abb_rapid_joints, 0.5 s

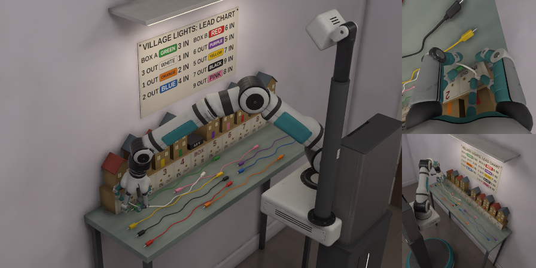R joints -48 42 81 -14 48 56, 536 472 935, 24 1 -97, 97 2 24, 57, tips 0 -33 146, 32 -10 146, 11 40 145, -10 34 144, -32 -10 147. Torso joints 667. Base. Camera -800 1597 2229, 58 -64 -50, -74 -67 1
MoveAbsJ [-48.4,41.9,81.5,-13.5,47.5,55.6], vmax, fine, tool0;
g_MoveTo 57.4;
Set_thumb [0.0,-33.4,146.4];
Set_index [32.0,-10.5,146.5];
Set_middle [11.4,40.0,144.8];
Set_ring [-10.2,33.6,143.8];
Set_little [-31.9,-10.3,146.7];
Set_torso [666.6];
Set_base [0.0,0.0,0.0];

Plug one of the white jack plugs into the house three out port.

MoveAbsJ [-48.4,41.9,81.2,-13.5,47.8,55.5], vmax, fine, tool0;
g_MoveTo 34.0;
Set_thumb [0.0,-33.3,146.4];
Set_index [31.5,-10.5,146.7];
Set_middle [5.7,24.5,143.0];
Set_ring [-5.7,29.5,144.0];
Set_little [-31.4,-10.6,146.7];
